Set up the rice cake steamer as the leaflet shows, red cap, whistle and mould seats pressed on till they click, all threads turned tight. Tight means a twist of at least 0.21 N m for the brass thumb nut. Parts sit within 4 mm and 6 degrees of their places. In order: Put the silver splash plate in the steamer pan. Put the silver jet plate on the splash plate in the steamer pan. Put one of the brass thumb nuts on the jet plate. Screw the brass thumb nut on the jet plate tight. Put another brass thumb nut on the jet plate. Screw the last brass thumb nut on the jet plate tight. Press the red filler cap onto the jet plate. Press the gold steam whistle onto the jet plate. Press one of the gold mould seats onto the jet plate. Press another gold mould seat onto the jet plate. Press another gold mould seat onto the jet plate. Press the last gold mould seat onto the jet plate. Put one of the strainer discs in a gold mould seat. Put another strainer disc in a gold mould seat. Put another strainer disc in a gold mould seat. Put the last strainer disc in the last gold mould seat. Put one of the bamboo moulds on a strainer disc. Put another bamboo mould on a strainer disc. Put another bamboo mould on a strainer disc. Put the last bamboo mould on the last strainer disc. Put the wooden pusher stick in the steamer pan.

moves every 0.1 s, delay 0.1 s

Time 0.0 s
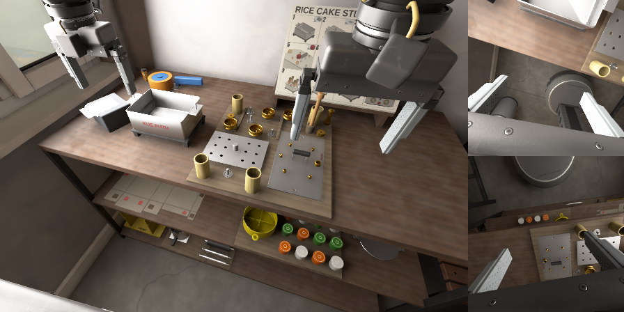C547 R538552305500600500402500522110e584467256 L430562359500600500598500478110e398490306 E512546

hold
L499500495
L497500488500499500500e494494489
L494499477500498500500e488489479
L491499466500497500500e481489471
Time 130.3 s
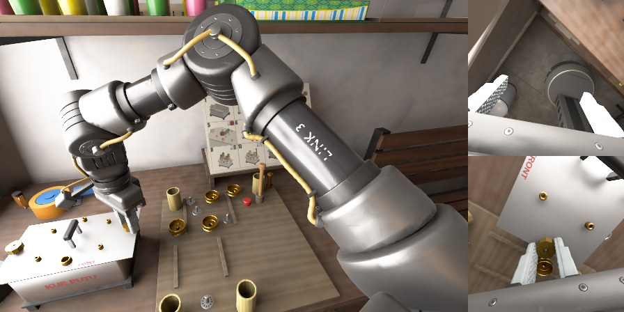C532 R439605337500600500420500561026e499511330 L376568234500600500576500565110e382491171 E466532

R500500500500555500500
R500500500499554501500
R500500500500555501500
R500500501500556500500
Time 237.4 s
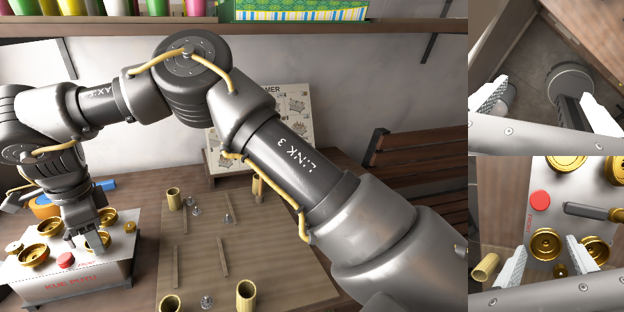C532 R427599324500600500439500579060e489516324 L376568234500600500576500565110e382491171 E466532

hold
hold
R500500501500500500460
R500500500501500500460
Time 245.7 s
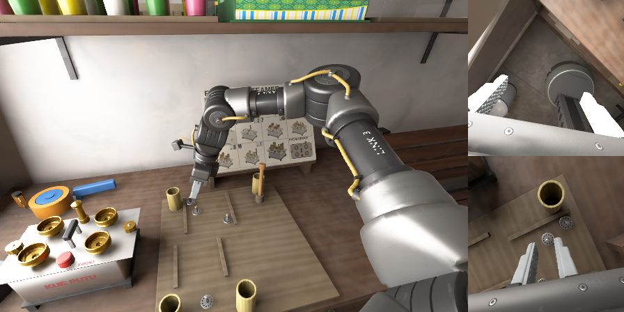C532 R470613376470595500499500600026e549532358 L376568234500600500576500565110e382491171 E466532

R500517499
R500526499499500501500
R499530500
R500528500
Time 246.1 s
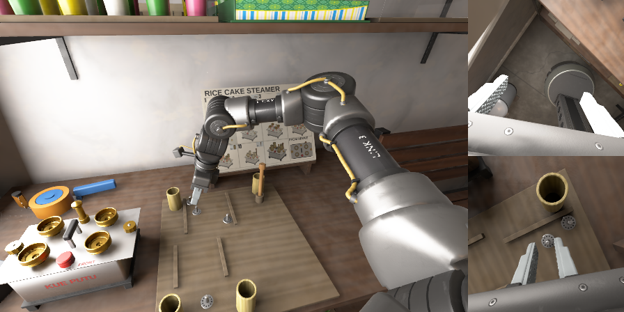C532 R470622375469595499499501600026e549538360 L376568234500600500576500565110e382491171 E466532

R500521500
R500512499
hold
hold
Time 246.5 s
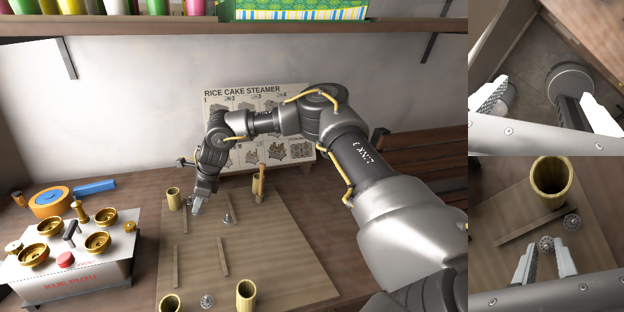C532 R470628375469595499499500600026e548542361 L376568234500600500576500565110e382491171 E466532

R501500500500500500474
hold
hold
hold
hold
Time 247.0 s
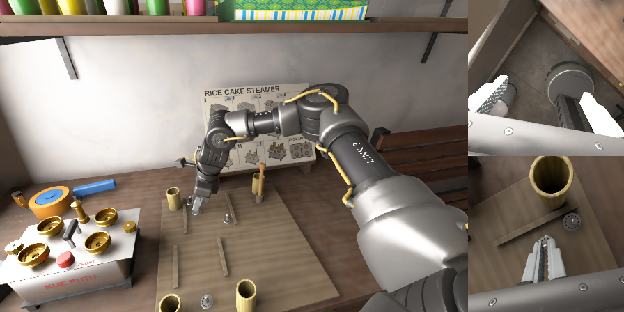C532 R470628375469595499499500600007e549542361 L376568234500600500576500565110e382491171 E466532

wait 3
R498491499
R495482497500499500500
R486471489
R477466481500498500500
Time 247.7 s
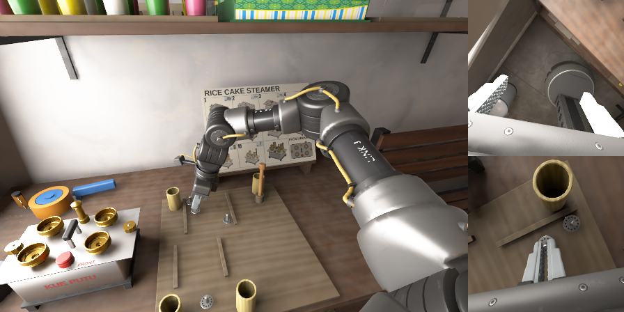C532 R469623375469595499499501600007e547538360 L376568234500600500576500565110e382491171 E466532

R469463474500497500500
R466464472500496499500
R464464470500496499500
R464464471500497500500e468475486
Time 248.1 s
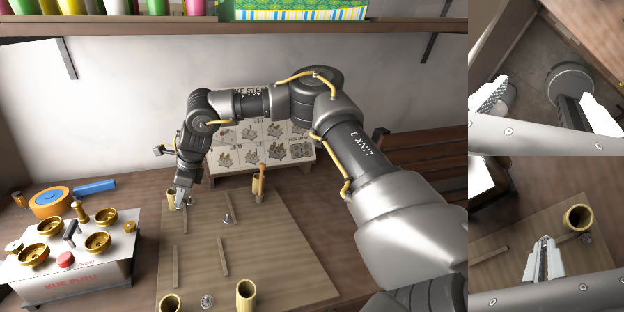C532 R458610366469595498495500600007e540531357 L376568234500600500576500565110e382491171 E466532

R464465470500497500500e468475484
R462467469500496500500e466478482
R461471468500496500500e464482480
R459475467500496500500e462484478
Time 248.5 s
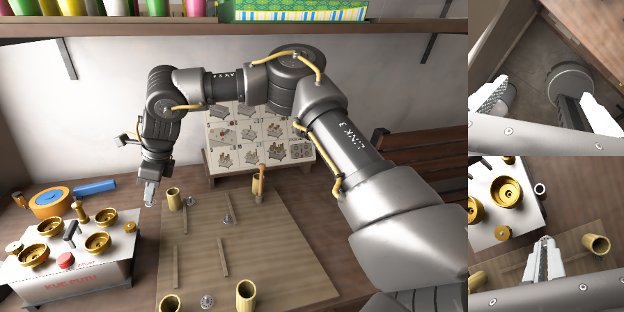C532 R441595352469595496489500599007e522520349 L376568234500600500576500565110e382491171 E466532

R458481466500496501500
R457486465500496501500
R456491464500496500500
R455494463500496500500
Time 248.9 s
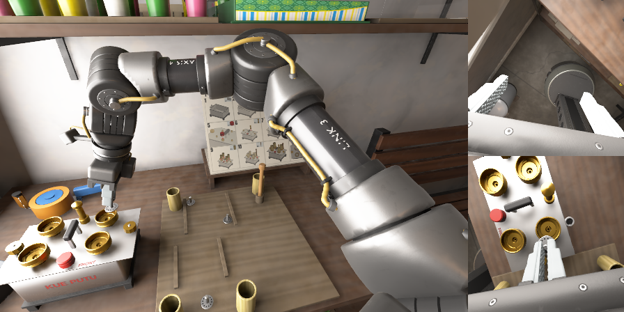C532 R426588340469595495485500599007e510517342 L376568234500600500576500565110e382491171 E466532

R455497463500496501500
R455499463500496501500
R461503468500496501500
R468507474500496500500
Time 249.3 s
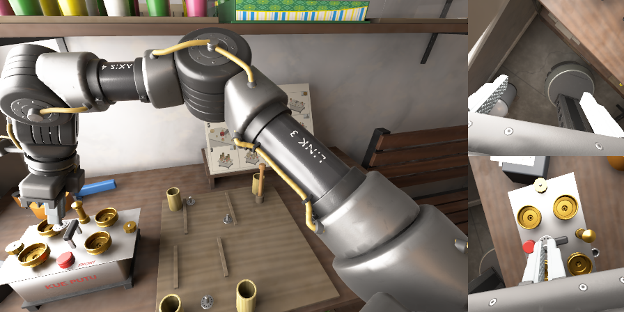C532 R408587324470595493479501598007e492517328 L376568234500600500576500565110e382491171 E466532

R480513484
R490515492
R497510498
hold
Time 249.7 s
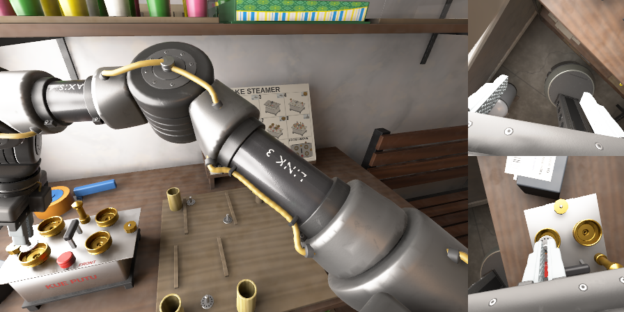C532 R398592317470595492476501597007e482522320 L376568234500600500576500565110e382491171 E466532

hold
R500500499
hold
hold
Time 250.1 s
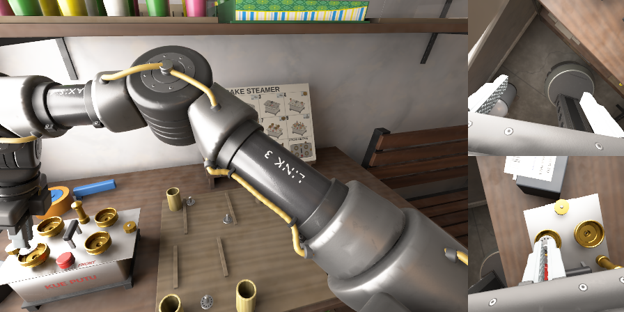C532 R398592317470595492476501597007e482522320 L376568234500600500576500565110e382491171 E466532

R501503501
R501506501501500500500
R501509501
R500511501
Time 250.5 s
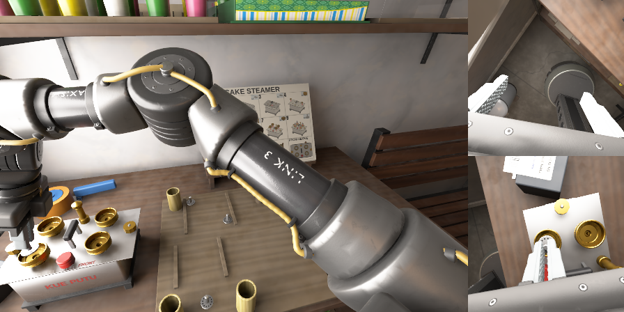C532 R398593317470595492476500597007e482523320 L376568234500600500576500565110e382491171 E466532

R500513500
R500512500
R501508500
hold
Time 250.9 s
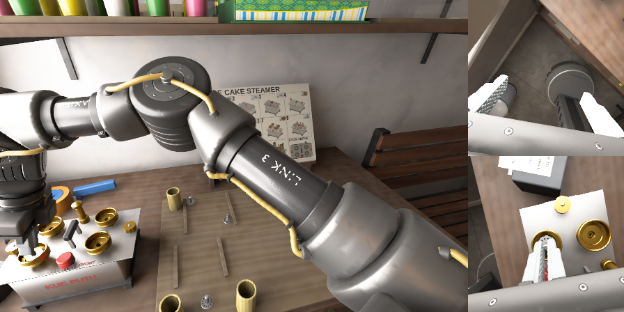C532 R398599317470595493476500597007e482525322 L376568234500600500576500565110e382491171 E466532

hold
hold
R500502500500500500512
R500501500
hold
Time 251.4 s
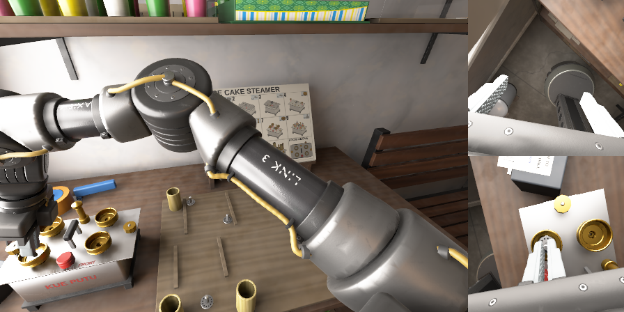C532 R398599317470595493476500597007e482526322 L376568234500600500576500565110e382491171 E466532

hold
R500498500
R501491500
R504484500500499500500
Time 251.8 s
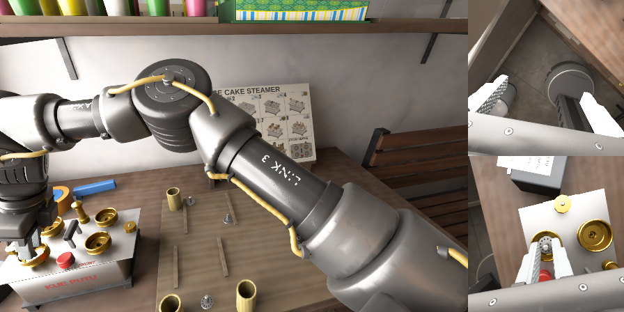C532 R398599317470595493476500597019e482526322 L376568234500600500576500565110e382491171 E466532

R513481499499497500500
R524483498499495500507
R539489497499493501500
R550496495499490501500
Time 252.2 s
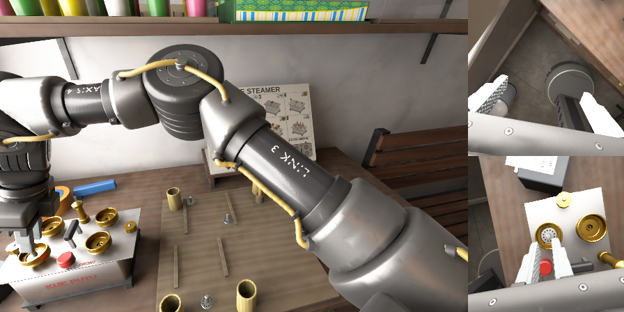C532 R405592316470595491471500596019e491519329 L376568234500600500576500565110e382491171 E466532

R557502495498489501500
R557506495498489501500
R558510494498489501500
R557512494498488501500e547505527
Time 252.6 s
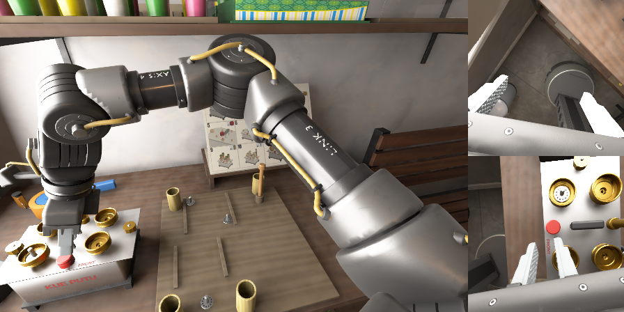C532 R424592314469594486459501591026e505519340 L376568234500600500576500565110e382491171 E466532

R556514494498488501500
R555515495498489501500
R556517494498489502500
R555517495498489502500
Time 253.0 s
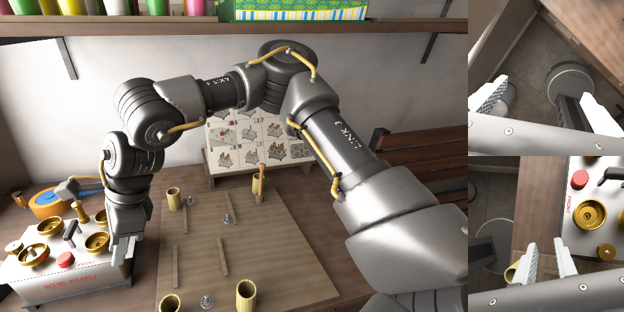C532 R450598312470593478444501583026e529523353 L376568234500600500576500565110e382491171 E466532

R556518495498489502500
R555518494498489502500
R554518494498490502500e548516508
R550517495498491502500e546514504
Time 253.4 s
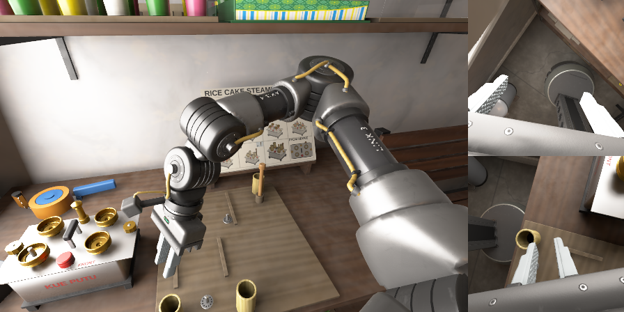C532 R472605310470591472432500573026e549531358 L376568234500600500576500565110e382491171 E466532

R537515496498493502500e537514503
R523512497499495501500e521513502
R511508499
hold
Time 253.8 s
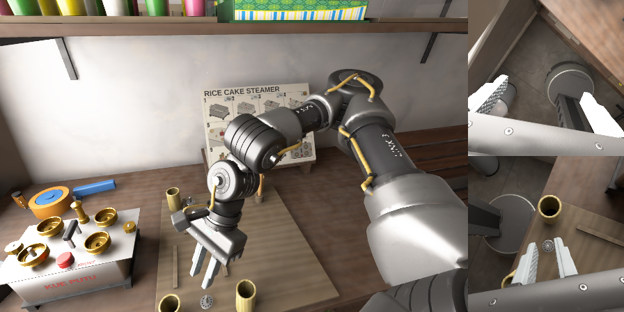C532 R486611308470590468425499567026e560536359 L376568234500600500576500565110e381491171 E466532

hold
hold
hold
R500509500
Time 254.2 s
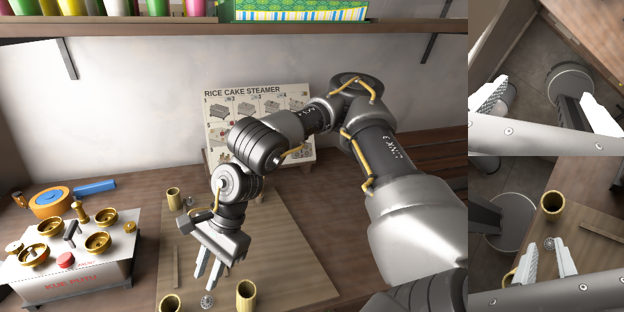C532 R486611308471590468425500566026e560536359 L376568234500600500576500565110e382491171 E466532

R499519500
R499529500499500499500
R500532500
R500530500
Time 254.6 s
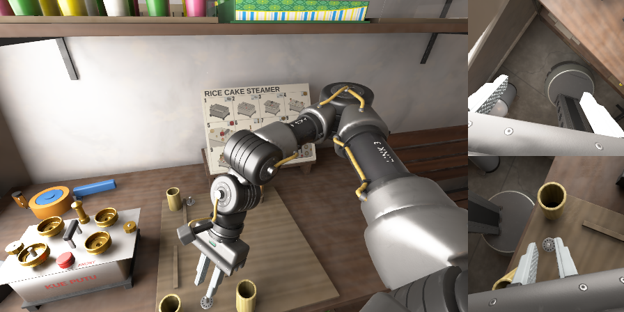C532 R486622308472590467425501566026e558544361 L376568234500600500576500565110e382491171 E466532

R500522500
R500512500
hold
hold
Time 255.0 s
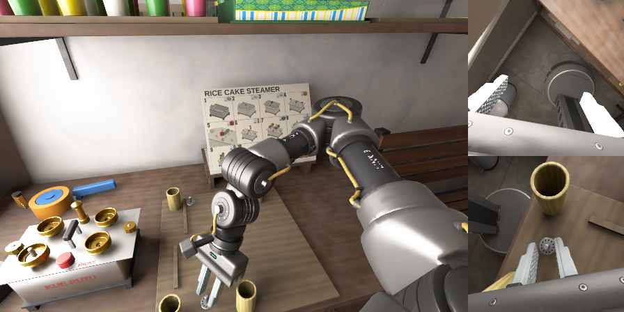C532 R486628308471590467425501566026e557548362 L376568234500600500576500565110e382491171 E466532

R500500500500500500474
hold
hold
hold
hold
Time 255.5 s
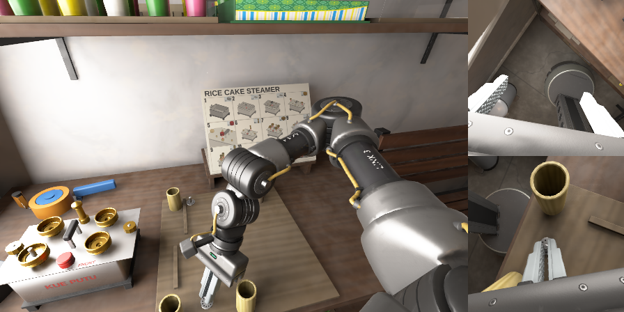C532 R486628308471590467425501566007e557549362 L376568234500600500576500565110e382491171 E466532

hold
R499491501
R495482502500501500500e499482498
R483472505500503500500
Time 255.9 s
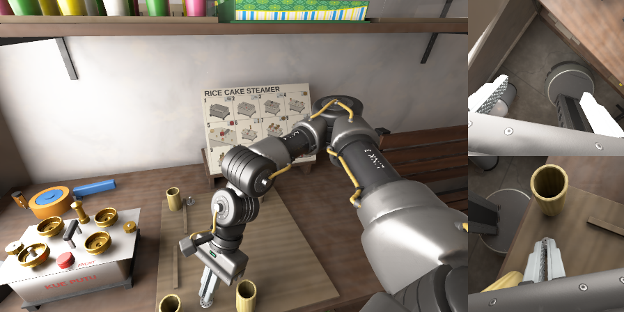C532 R485624309471590467426501567006e557545361 L376568234500600500576500565110e382491171 E466532

R469466508500506500500
R459464511500507500500
R454465512500508500500
R452466513501509500500
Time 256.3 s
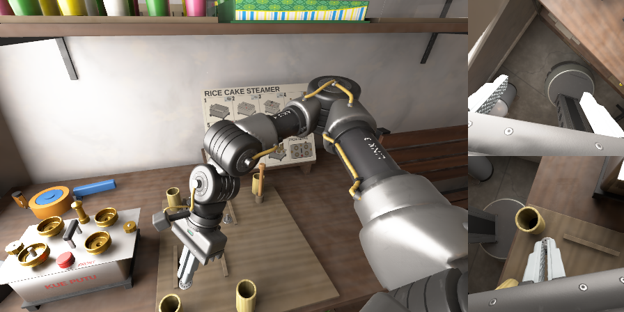C532 R470611313469590469432501573006e548535359 L376568234500600500576500565110e382491171 E466532

R452466513501509500500
R453468513500509501500
R451468514500509501500e468478487
R451470515500510500500
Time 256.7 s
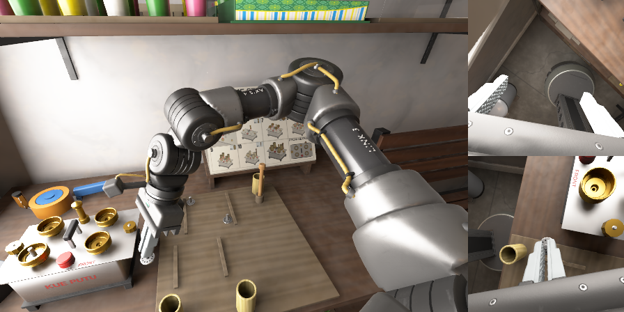C532 R453599318465590473441501580006e537529356 L376568234500600500576500565110e382491171 E466532

R449472515501510500500
R446479515501510501500
R444486515501510501500
R443492516500511500500
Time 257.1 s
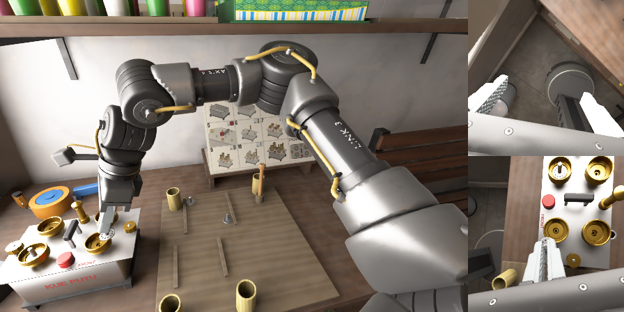C532 R429588324462590479454501589006e517521348 L376568234500600500576500565110e382491171 E466532

R443495517500511500500
R443498517501511501500
R444500516501511501500
R450504514501510501500
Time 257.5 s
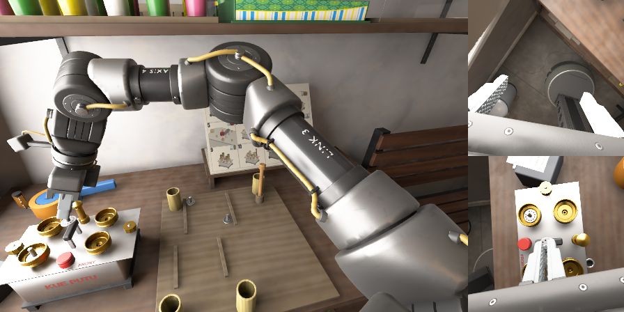C532 R406587331460590485468501595006e497522336 L376568234500600500576500565110e382491171 E466532

R458509513501508501500
R473514509501505501500
R486516505501503500500
R496512502
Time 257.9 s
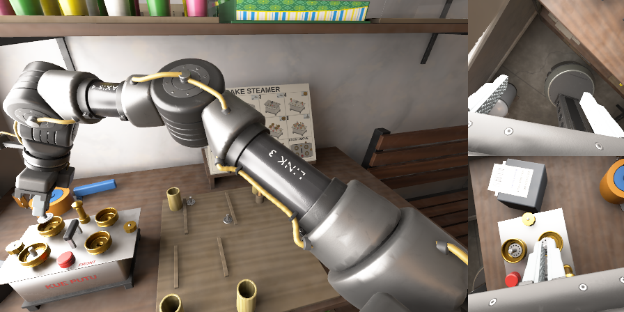C532 R393591334458590489475501597006e485527327 L376568234500600500576500565110e382491171 E466532

hold
hold
R501500500
hold
R501501501500500501500
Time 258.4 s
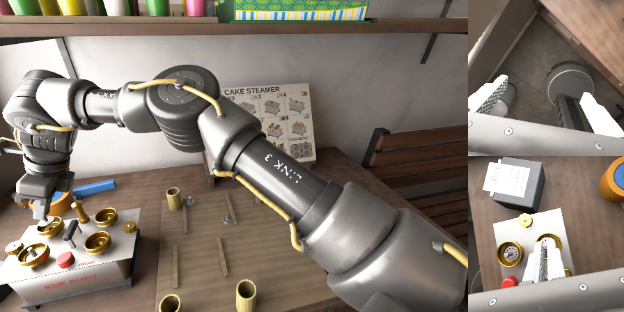C532 R393592334458590489476500597006e484528327 L376568234500600500576500565110e382491171 E466532

R501502501
R501505501
R501509500
R501512500
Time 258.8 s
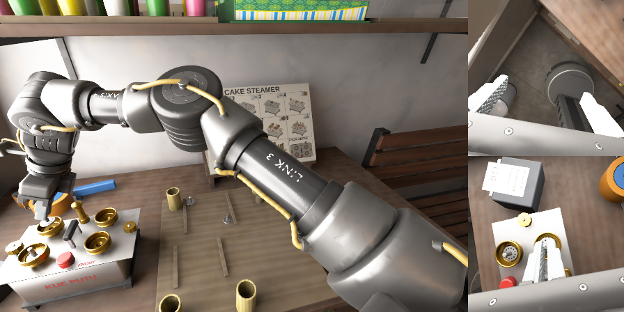C532 R393594335458590489476500597006e485529328 L376568234500600500576500565110e382491171 E466532

R500513500
R500510500
R500506500
hold
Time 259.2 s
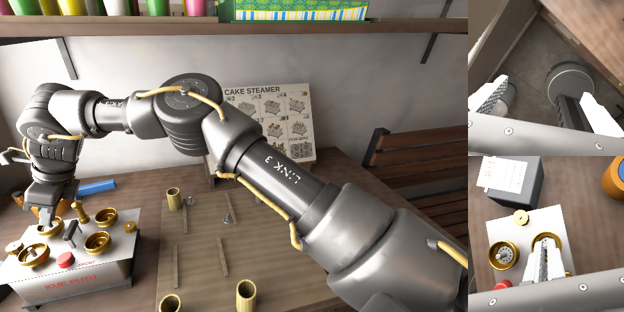C532 R393598335457590489476500597006e485532329 L376568234500600500576500565110e382491171 E466532

hold
R501501500500500500500
hold
hold
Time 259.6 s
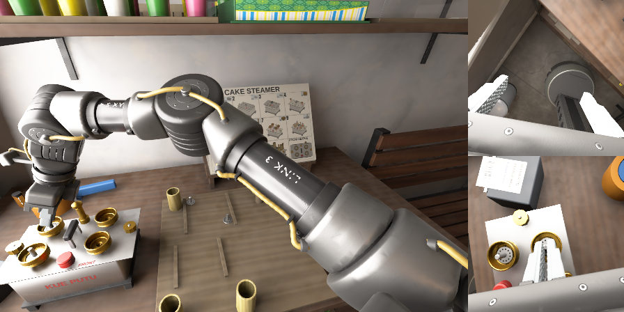C532 R393598335457590489476500597006e486532330 L376568234500600500576500565110e382491171 E466532

R500502500500500500513
R500501500
hold
hold
R500499500
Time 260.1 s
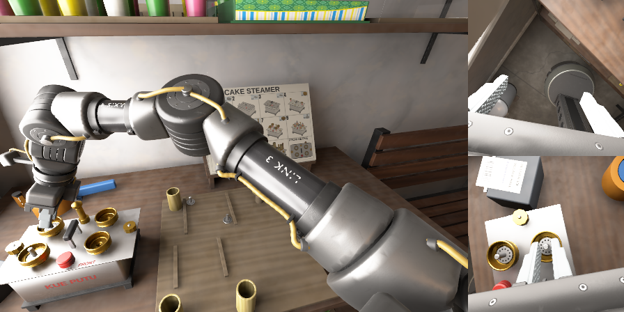C532 R393598335457590489476500597019e486532330 L376568234500600500576500565110e382491171 E466532

R501491500
R503483500500501499500
R512473503499503498500
R522468506499506497507
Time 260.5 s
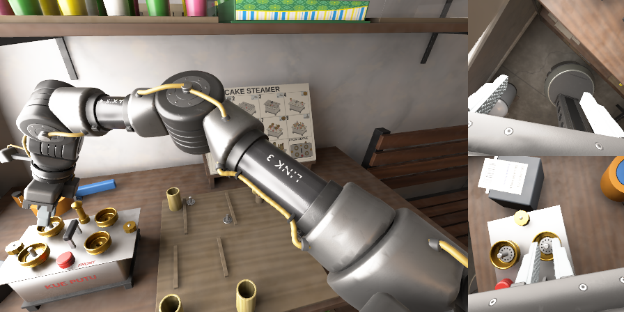C532 R394594335458590490477500597019e487528329 L376568234500600500576500565110e382491171 E466532

R536475512498510496500
R546488515497513495500
R552503517497515494500
R553514517497515494500
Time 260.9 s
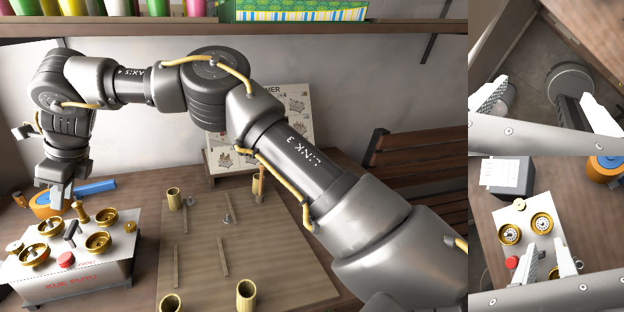C532 R407586339461592493489503599026e496522335 L376568234500600500576500565110e382491171 E466532

R552520516497515494500
R552522516498515494500
R551522516498515495500
R552523516498515495500e538508519
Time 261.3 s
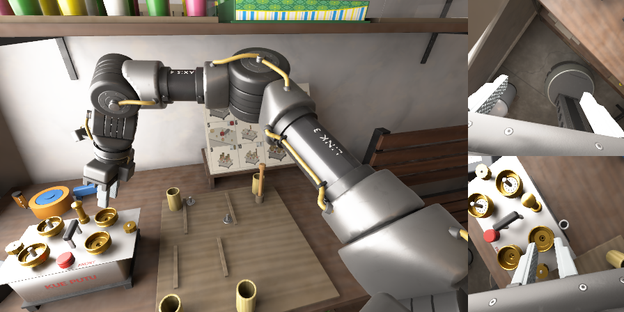C532 R428592346467594497511507599026e512524347 L376568234500600500576500565110e382491171 E466532

R551522516499515495500
R551521517499515495500
R551522516499515495500
R551522516499515495500e535504509
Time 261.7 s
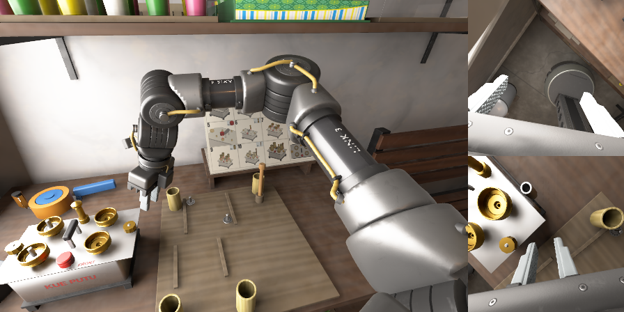C532 R451602353474596503535507593026e532529356 L376568234500600500576500565110e382491171 E466532

R551522516500515496500e535500506
R551521516500516496500e536504506
R551521516500515496500e536509506
R551521516500515496500e536512505
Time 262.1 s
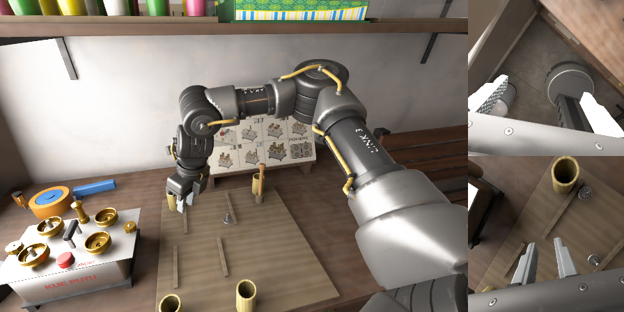C532 R470611359479598507553505585026e543530358 L376568234500600500576500565110e382491171 E466532

R550521516501515497500e535512503
R546520515501514497500e532512502
R534517511501511498500e524510501
R522512507500507498500
